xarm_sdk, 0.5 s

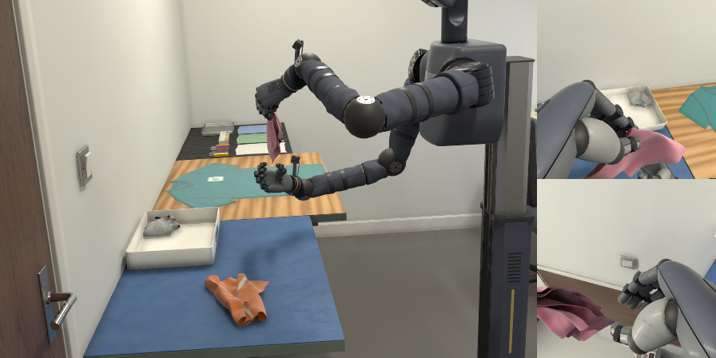R 577 -94 264, -3 82 58, 100 3 0, 26, tips 15 26 124, 21 67 126, 4 68 125, -12 68 121, -27 70 109. L 572 -33 453, 2 -71 -71, -100 -3 0, 0, tips 15 -35 125, 20 -51 126, 4 -49 127, -12 -47 121, -27 -49 109. Base. Camera 556 1844 748, 2 -97 -26, -100 0 -6
right.set_servo_cartesian([577.4, -93.8, 263.9, -0.2, -54.6, -88.0])
right.set_gripper_position(228)
right.move_thumb(14.7, 26.5, 124.2)
right.move_index(21.0, 66.9, 125.6)
right.move_middle(4.0, 67.5, 125.1)
right.move_ring(-12.4, 68.1, 121.2)
right.move_little(-27.3, 70.4, 109.2)
left.set_servo_cartesian([571.7, -32.8, 453.1, 179.9, -45.0, -88.2])
left.set_gripper_position(0)
left.move_thumb(15.4, -35.5, 125.5)
left.move_index(20.5, -51.3, 125.9)
left.move_middle(4.1, -49.5, 126.6)
left.move_ring(-12.2, -46.7, 121.5)
left.move_little(-27.1, -48.8, 109.1)
base.move(0.0, 0.0, 0.0)

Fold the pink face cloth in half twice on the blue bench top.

right.set_servo_cartesian([577.6, -83.8, 269.2, -0.2, -54.6, -86.5])
right.set_gripper_position(230)
right.move_thumb(14.8, 26.2, 124.3)
right.move_index(21.0, 67.1, 125.6)
right.move_middle(4.1, 67.7, 125.8)
right.move_ring(-12.4, 68.7, 121.2)
right.move_little(-27.3, 70.2, 109.2)
left.set_servo_cartesian([571.5, -32.9, 453.2, 179.9, -45.0, -88.2])
left.move_thumb(17.5, -58.0, 117.8)
left.move_index(19.4, -38.3, 121.0)
left.move_middle(4.7, -42.5, 122.9)
left.move_ring(-12.2, -47.2, 121.4)
left.move_little(-27.5, -49.6, 109.1)
